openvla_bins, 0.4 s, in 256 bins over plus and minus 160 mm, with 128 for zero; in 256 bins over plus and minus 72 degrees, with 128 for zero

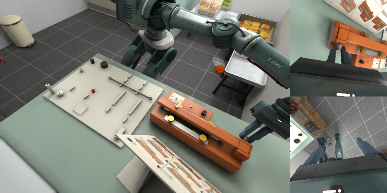R -431 -561 800, -2 62 79, -55 -66 50, 110. L 336 135 501, -48 71 51, -78 -62 13, 16. Base. Camera 561, 2 -62 -79

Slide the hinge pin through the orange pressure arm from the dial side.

128 128 128 128 128 128 255 125 132 125 128 128 128 1 128 128 128
